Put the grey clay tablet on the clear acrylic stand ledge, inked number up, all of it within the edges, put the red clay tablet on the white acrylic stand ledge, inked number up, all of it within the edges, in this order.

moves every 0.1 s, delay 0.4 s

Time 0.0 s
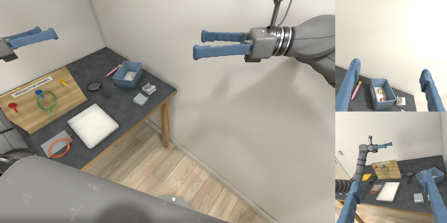C553 R525551348405517528531517594124e637569269 L395561387560507579579479442124e389614284

hold
L501501500499499500500
L503503501497498499497
L507507502494496498500
L511511504490493496494
L516515505486490495500
L519518506484488494500
L521520507482488495500
L522522508481488495494
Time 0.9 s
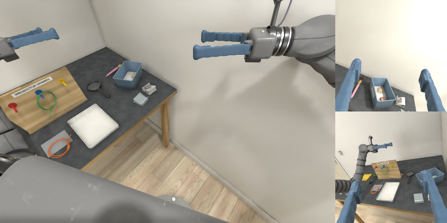C553 R525551348405517528531517594124e637569269 L396562387559509580580477444121e389615284

L523522509481487496500e499497504
L525523509481487496497e498495507
L526523509481487497500
L527523510480487498496e484480509
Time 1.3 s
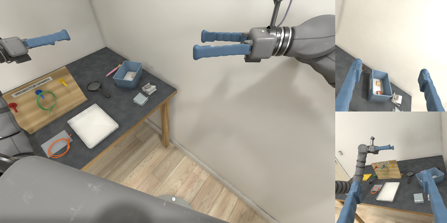C553 R525551348405517528531517594124e637569269 L402568389549521585584463460118e391617282

L529524511480487499500e474469509
L531525512480487500496e468458512
L533527512481487501500e469450518
L534528513481487502495e474444526
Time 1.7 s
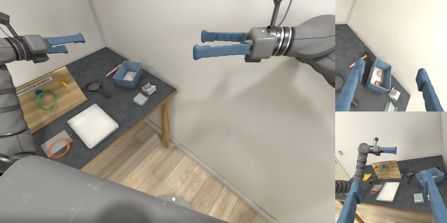C553 R525551348405517528531517594124e637569269 L411576392537538584586452484109e390615284

L535530513481487503500e487448536
L536532514482487504495e504459545
L536531514484487504500e513463548
L535528513486488505500e515461546
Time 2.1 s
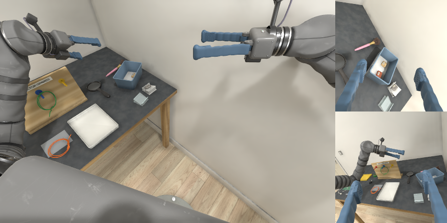C553 R525551348405517528531517594124e637569269 L422584397524558578587451509101e381603289

L532526512488489505494e516457543
L532527511489489506500e520458541
L532528511490489507500e527461541
L533530511491489508493e535465542
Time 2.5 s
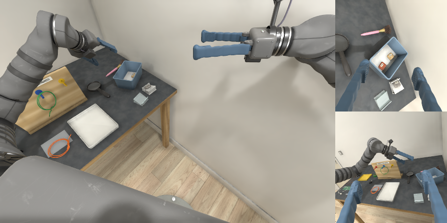C553 R525551348405517528531517594124e637569269 L434595402510574566585459533091e380587303

L537534511492488510500e546467544
L541539511492487512494e559470546
L544544510495486514500e570474545
L543545508497486516494e577482539
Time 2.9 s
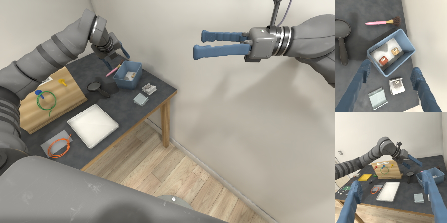C553 R525551348405517528531517594124e637569269 L445605406495583556582471550085e387573318

L538544504500488516500e577490531
L534540501502490515500e573497522
L525532499503492511500e557499514
L517522499503495508500e541499508
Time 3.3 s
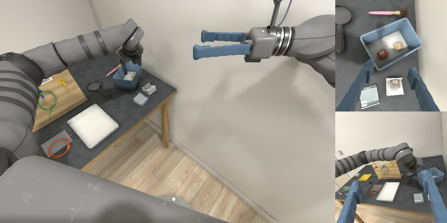C553 R525551348405517528531517594124e637569269 L459618410476586546575487564072e405562334

L509512499e522498504
L504506499501499502497
hold
L500500500
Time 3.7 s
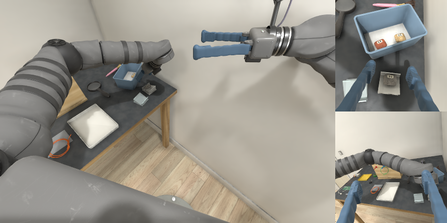C553 R525551348405517528531517594124e637569269 L471632411455579542567499574066e431560343

hold
hold
hold
hold
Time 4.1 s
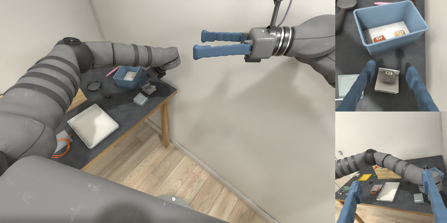C553 R525551348405517528531517594124e637569269 L474635411451576542565500576066e437560344

hold
hold
L500505500
L499511500e501503500
L498520501500501499500e503505500
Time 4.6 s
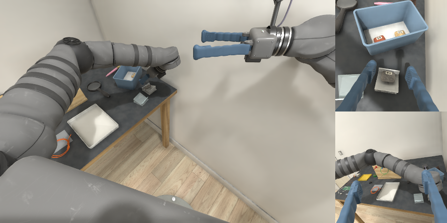C553 R525551348405517528531517594124e637569269 L474635411451576542565500576063e437559344

L498527502e504505500
L498528502e507506500
L498525502e508504500
L499518501e507501500
L499511501e505499500
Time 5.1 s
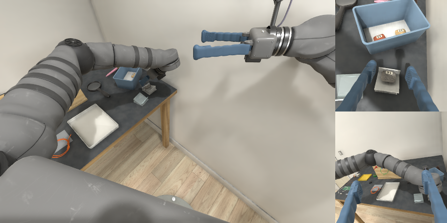C553 R525551348405517528531517594124e637569269 L473638411451577542565500576063e437560344

hold
L500502500
hold
L500500500500500500468
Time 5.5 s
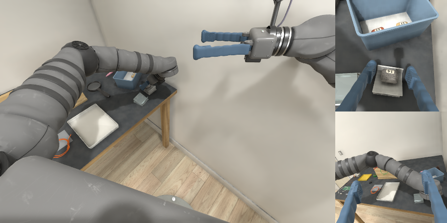C553 R525551348405517528531517594124e637569269 L472647411452577542566500575063e440562344

hold
hold
L500500500
hold
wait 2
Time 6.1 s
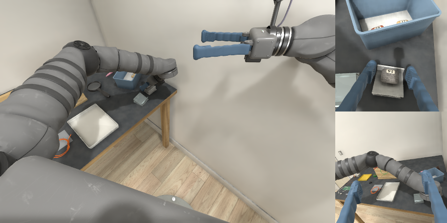C553 R525551348405517528531517594124e637569269 L472649411452577542566500575063e440562344

hold
hold
hold
L501496500
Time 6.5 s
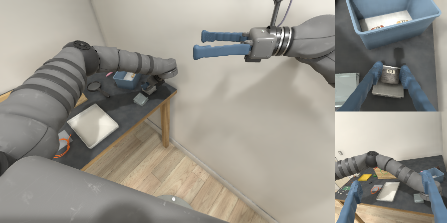C553 R525551348405517528531517594124e637569269 L472649411452577542566500575036e440562344

L501490499e500488501
L502480498500501500500e498478502
L502472497500503500500e494472501
L501470497500508500500
L500473496500514500500
L500479495500519500500
L500484495500522500500
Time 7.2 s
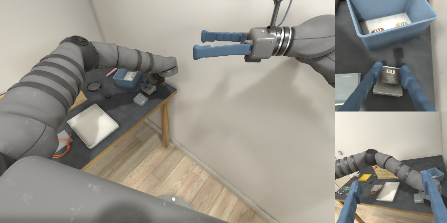C553 R525551348405517528531517594124e637569269 L473644411452577543567499575036e440558344

L499487495499523500500
L499489494499524500500
L499489494500524500500
L500490494500524500500
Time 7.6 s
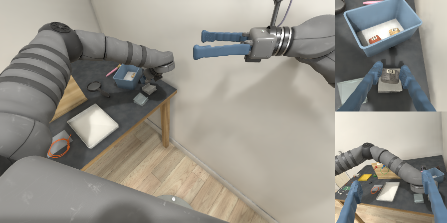C553 R525551348405517528531517594124e637569269 L473635410460577551578499562036e433550344

L500491494500524500500
L500491495500524500500
L500492494500524500500
L500493494500524499500
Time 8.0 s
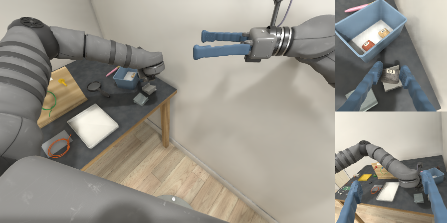C553 R525551348405517528531517594124e637569269 L473631408476577560593500537036e420546340

L500494493500524499500
L499494493500524499500
L499495493500524500500
L500495493500524500500
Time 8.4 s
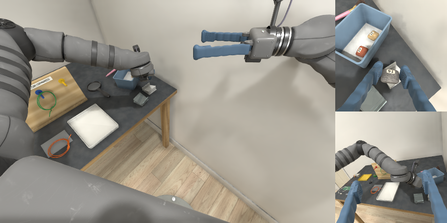C553 R525551348405517528531517594124e637569269 L473628406494577564600500509036e408545336

L500497493500525500500
L500497493500525499500
L499498493500525499500
L499499493500524499500
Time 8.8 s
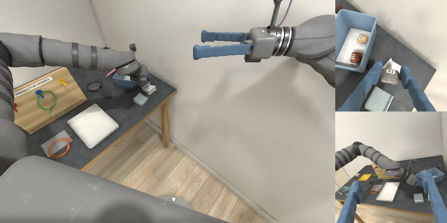C553 R525551348405517528531517594124e637569269 L473626403512577563598500481036e396545329

L499499492500524500500
L499500492500524500500
L499500492500524500500
L499501493500524500500
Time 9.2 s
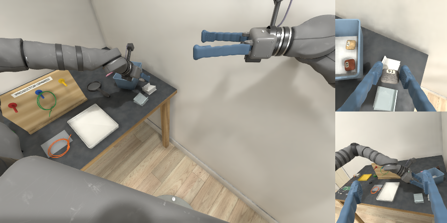C553 R525551348405517528531517594124e637569269 L473626401530577557588500453036e388546323

L499502492500524500500
L499503492499524500500
L499503492500525499500
L499504491500525499500
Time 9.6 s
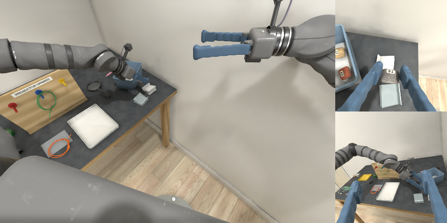C553 R525551348405517528531517594124e637569269 L472626398545577546571500430036e384545319

L499504491500525499500
L499505491500525500500
L500505491500525500500
L499507491500525500500
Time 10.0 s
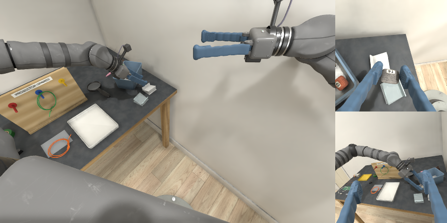C553 R525551348405517528531517594124e637569269 L472627395556577531548500412036e382546318

L499507491500525500500
L498508491500524500500
L498509491500524500500
L498510491500524500500
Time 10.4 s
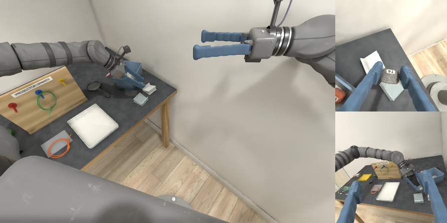C553 R525551348405517528531517594124e637569269 L471629392563577513521500402036e384551319

L498511491500525500500
L497511492500525500500
L497512492500524500500
L497512493500522500500
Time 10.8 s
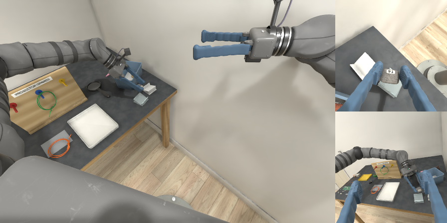C553 R525551348405517528531517594124e637569269 L471631389564577495492500400036e389554323

L498509494500517500500
L498507495500512501500
L499503497500507501500
hold
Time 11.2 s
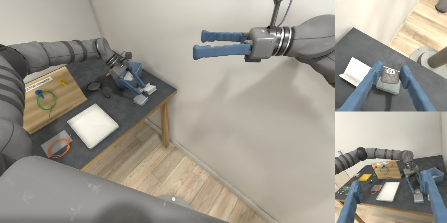C553 R525551348405517528531517594124e637569269 L470635386560576476463500407036e397556329

hold
hold
L501505500
L502510499
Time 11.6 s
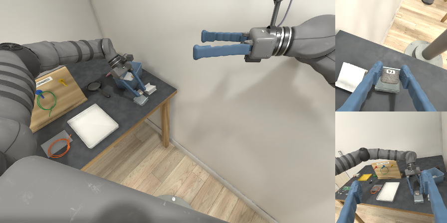C553 R525551348405517528531517594124e637569269 L469638385556577468451500413036e403558333

L503518499500501500500e506506503
L503522499e508508503
L503523498
L502520498
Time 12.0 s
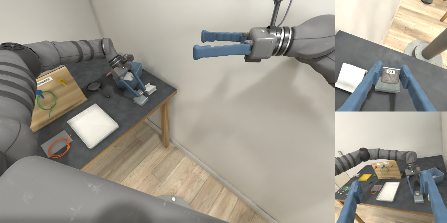C553 R525551348405517528531517594124e637569269 L469638385556577468450499413036e404558333

L501513499
L501508500501500500520
hold
L500502500
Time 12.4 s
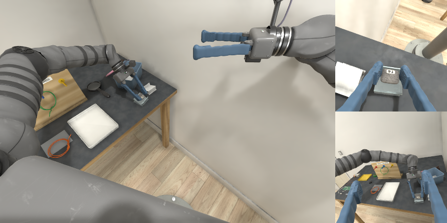C553 R525551348405517528531517594124e637569269 L470645384555577467449499414036e406561334

hold
hold
hold
hold
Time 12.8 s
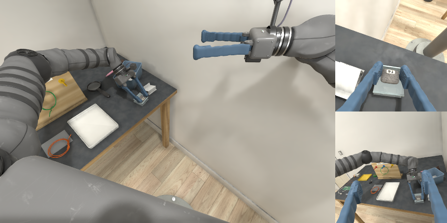C553 R525551348405517528531517594124e637569269 L471648384555577468449500414041e407563335

hold
L500494500
L499487501
L497475504500499501500
L494468508501498503500
L490465514502496508500
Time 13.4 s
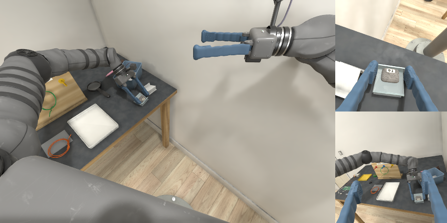C553 R525551348405517528531517594124e637569269 L471648384555577468449500414056e407563334

L487467521504494512497
L485472527505491516500
L482478532506490519500
L481482534506489521500
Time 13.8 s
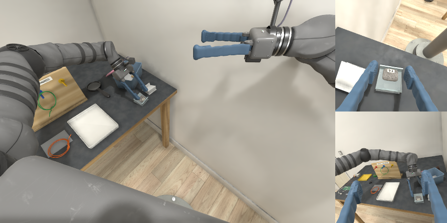C553 R525551348405517528531517594124e637569269 L469640386554578469451500413056e405559334

L481485535506489521500
L481487535507489521500
L481489535507489521500
L481491535507489522500
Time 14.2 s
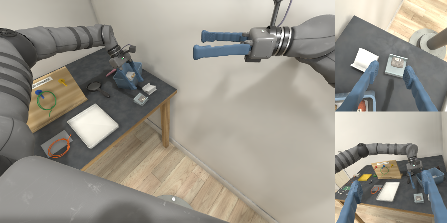C553 R525551348405517528531517594124e637569269 L464631395541589479461496408053e405550335

L481494534507489522497
L482499533507489521500
L483504530506490519500
L485515523505492515500e529516508
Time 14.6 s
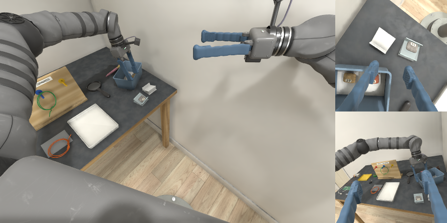C553 R525551348405517528531517594124e637569269 L457626407520597490474495403053e413543338

L488525516504495511500
L492535509
L495538505
L497532502
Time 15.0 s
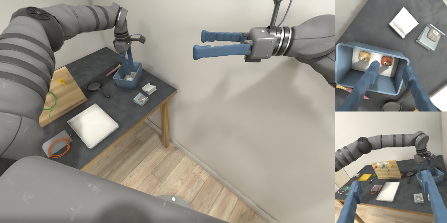C553 R525551348405517528531517594124e637569269 L451626418497600498488498401050e426541342

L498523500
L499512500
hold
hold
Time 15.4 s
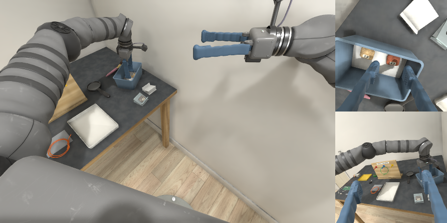C553 R525551348405517528531517594124e637569269 L448637421490599500491499400050e432549343

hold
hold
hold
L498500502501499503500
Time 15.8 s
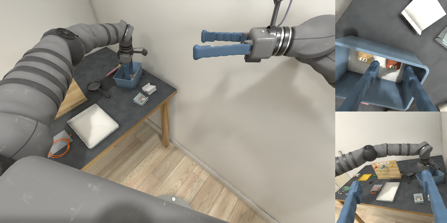C553 R525551348405517528531517594124e637569269 L448642421490599501491500400050e433553343

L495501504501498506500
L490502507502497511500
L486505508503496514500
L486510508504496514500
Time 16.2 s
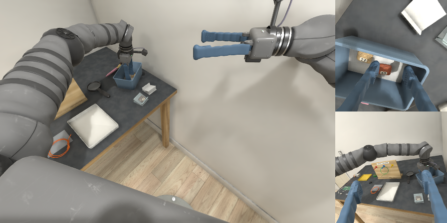C553 R525551348405517528531517594124e637569269 L448642421490599501491500400050e433553343

L486516507503497512500
L489520505
L492521503
L495517501
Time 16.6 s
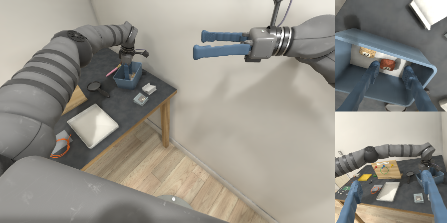C553 R525551348405517528531517594124e637569269 L444643424477597503495502400050e438555344

L497512501
L499506501
hold
hold
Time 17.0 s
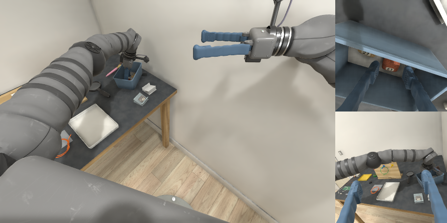C553 R525551348405517528531517594124e637569269 L440649425470595504497503400050e445562344

L499500500500500500481
hold
hold
hold
hold
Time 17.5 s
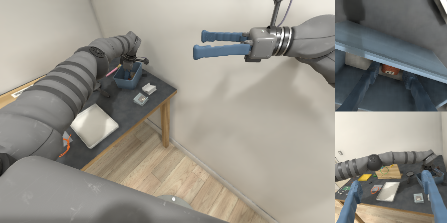C553 R525551348405517528531517594124e637569269 L440651425470595504496503400050e447565344

hold
hold
hold
L501496500
L503490499
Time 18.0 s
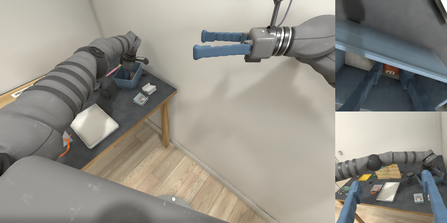C553 R525551348405517528531517594124e637569269 L440651425470595504496503400036e446565344

L506478499
L509466499e484471502
L512454498
L513448498
L516450496499502499500
L517458495498505497500
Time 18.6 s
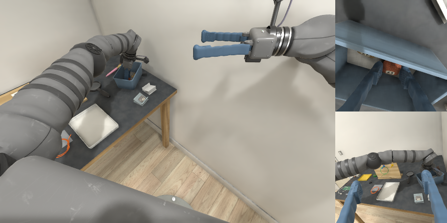C553 R525551348405517528531517594124e637569269 L441648425469595504496503400036e444562344

L521471492497510494500
L523482489496514491500
L526490487495517489500
L527492487495519488500
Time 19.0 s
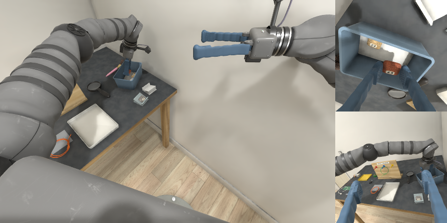C553 R525551348405517528531517594124e637569269 L445632425470595505496504400036e440549344

L528495486495520487500
L527498486495520487500
L527506486495520486500
L527516487495520487500
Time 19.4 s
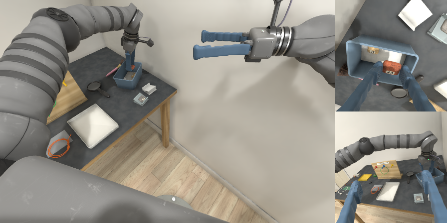C553 R525551348405517528531517594124e637569269 L453624421479598505481501402036e434542343

L526530487495520487500
L524539488495518489500
L519538490496514491500
L514531493498510493500
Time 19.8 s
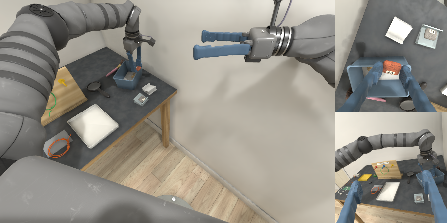C553 R525551348405517528531517594124e637569269 L462623417495600502458500409036e429541342

L508518496
L503508498
hold
hold
